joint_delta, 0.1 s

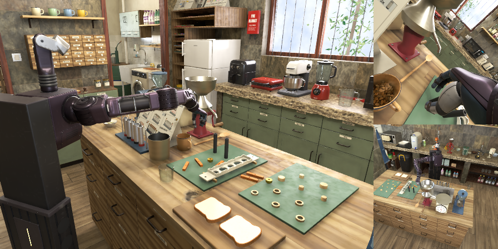R joints 111 67 -123 80 73 -52 50, 557 -459 1065, -1 1 -100, 88 -48 -2, 30, tips 13 18 105, 19 61 105, 5 60 106, -9 34 56, -18 33 50. Torso joints 742. Base. Camera -711 -875 1537, 88 34 -33, 35 -94 -1

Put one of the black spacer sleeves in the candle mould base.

R456472500337582551398501t500500500i500500500m500500500r500500500l500500500 B500500500
